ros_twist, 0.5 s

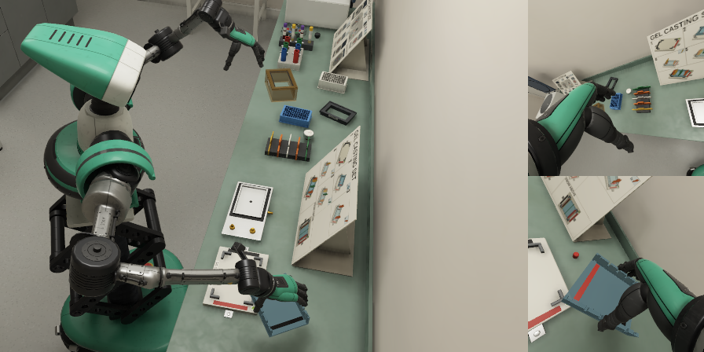R 398 -534 922, 0 0 -100, 99 11 0, 96, tips 15 -16 121, 21 110 122, 4 108 124, -13 108 121, -28 103 103. L 498 167 1205, 0 0 -100, -100 0 0, 96, tips 15 12 123, 21 -106 124, 4 -106 125, -13 -107 122, -28 -104 102. Base. Camera 93 -1129 2031, 26 67 -70, 95 -31 6

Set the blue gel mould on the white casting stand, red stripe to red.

right_twist: {linear: {x: -0.042, y: 0.008, z: 0.002}, angular: {x: 0.00, y: -0.01, z: 0.69}}
right_gripper: {position: 0.095}
right_thumb: {thumb_x: 0.000, thumb_y: 0.000, thumb_z: 0.000}
right_index: {index_x: 0.000, index_y: 0.000, index_z: 0.000}
right_middle: {middle_x: 0.000, middle_y: -0.002, middle_z: 0.001}
right_ring: {ring_x: 0.000, ring_y: 0.000, ring_z: 0.000}
right_little: {little_x: 0.000, little_y: 0.000, little_z: 0.000}
left_twist: {linear: {x: 0.000, y: 0.000, z: 0.000}, angular: {x: 0.00, y: 0.00, z: 0.00}}
left_gripper: {position: 0.096}
left_thumb: {thumb_x: 0.000, thumb_y: 0.000, thumb_z: 0.000}
left_index: {index_x: 0.000, index_y: 0.000, index_z: 0.000}
left_middle: {middle_x: 0.000, middle_y: 0.000, middle_z: 0.000}
left_ring: {ring_x: 0.000, ring_y: 0.000, ring_z: 0.000}
left_little: {little_x: 0.000, little_y: 0.000, little_z: 0.000}
cmd_vel: {linear: {x: 0.000, y: 0.000}, angular: {z: 0.000}}
